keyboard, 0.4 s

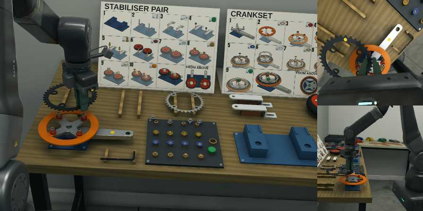R -184 633 892, 0 100 0, 65 0 -76, 13. Base. Camera 737, 3 57 82, 100 -5 0

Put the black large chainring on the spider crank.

> a11 s47 e15 x13
